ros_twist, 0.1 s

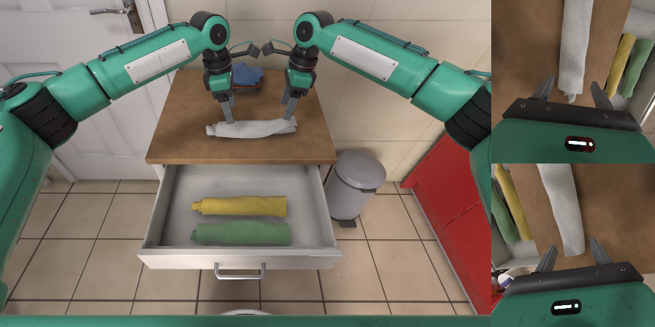R 694 -116 880, -7 18 -98, 100 -1 -7, 66. L 679 42 883, -6 -18 -98, -100 0 6, 74. Base. Head 0 50. Camera 133 0 1306, 64 0 -77, 0 -100 0

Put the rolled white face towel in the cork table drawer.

right_twist: {linear: {x: 0.003, y: 0.001, z: -0.071}, angular: {x: 0.01, y: 0.15, z: 0.01}}
right_gripper: {position: 0.066}
left_twist: {linear: {x: 0.016, y: 0.002, z: -0.071}, angular: {x: 0.00, y: 0.16, z: 0.06}}
left_gripper: {position: 0.074}
cmd_vel: {linear: {x: 0.000, y: 0.000}, angular: {z: 0.00}}
head: {pan: 0.00, tilt: 0.00}
